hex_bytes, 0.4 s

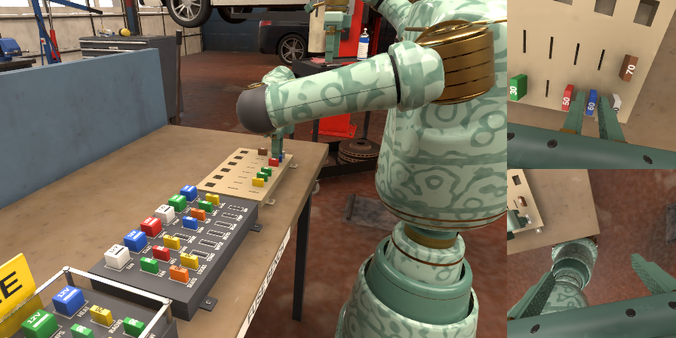R 239 127 1065, 0 100 0, 36 0 93, 110. L 65 385 890, 0 100 0, 36 0 93, 20. Base. Camera 427, 0 43 90, 100 1 0

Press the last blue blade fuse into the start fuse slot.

8008008008008008000007F880280E800800800FFF800800800
